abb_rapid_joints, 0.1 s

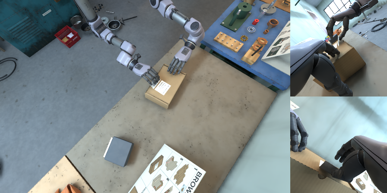R joints 2 -6 103 19 -18 -24, 609 -214 111, 78 8 -62, 62 7 78, 28, tips 15 25 124, 22 68 126, 5 69 125, -13 69 122, -33 70 110. L joints 47 -12 47 51 -80 -80, 623 -47 63, 5 -41 -91, -7 91 -41, 96, tips 15 12 123, 26 -102 125, 5 -106 126, -16 -106 122, -40 -102 103. Torso joints 445. Base. Camera 843 -496 802, -28 22 -93, 72 69 -5
T_ROB_R: MoveAbsJ [1.9,-5.6,102.8,18.5,-17.6,-23.5], vmax, fine, tool0;
T_ROB_R: g_MoveTo 28.0;
T_ROB_R: Set_thumb [15.4,25.4,124.2];
T_ROB_R: Set_index [22.4,68.2,125.5];
T_ROB_R: Set_middle [5.0,68.7,125.2];
T_ROB_R: Set_ring [-12.7,68.7,121.6];
T_ROB_R: Set_little [-32.8,69.6,109.6];
T_ROB_L: MoveAbsJ [46.6,-12.5,47.0,51.1,-80.2,-80.3], vmax, fine, tool0;
T_ROB_L: g_MoveTo 96.0;
T_ROB_L: Set_thumb [14.7,12.2,122.7];
T_ROB_L: Set_index [25.6,-101.9,125.5];
T_ROB_L: Set_middle [5.0,-105.5,125.5];
T_ROB_L: Set_ring [-16.1,-106.3,121.6];
T_ROB_L: Set_little [-39.7,-102.1,103.0];
Set_torso [445.3];
Set_base [0.0,0.0,0.0];

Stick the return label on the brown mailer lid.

T_ROB_R: MoveAbsJ [1.4,-5.9,103.2,17.8,-18.2,-22.9], vmax, fine, tool0;
T_ROB_R: g_MoveTo 19.9;
T_ROB_R: Set_thumb [15.4,30.4,124.2];
T_ROB_R: Set_index [21.4,62.2,125.5];
T_ROB_R: Set_middle [5.0,63.7,125.2];
T_ROB_R: Set_ring [-12.7,63.7,121.6];
T_ROB_R: Set_little [-31.8,64.6,109.6];
T_ROB_L: MoveAbsJ [46.2,-12.8,46.9,49.0,-80.6,-79.8], vmax, fine, tool0;
T_ROB_L: g_MoveTo 85.9;
T_ROB_L: Set_thumb [14.8,12.0,123.4];
T_ROB_L: Set_index [24.8,-95.9,127.1];
T_ROB_L: Set_middle [5.0,-89.6,127.2];
T_ROB_L: Set_ring [-15.9,-106.0,121.5];
T_ROB_L: Set_little [-39.4,-102.1,103.8];
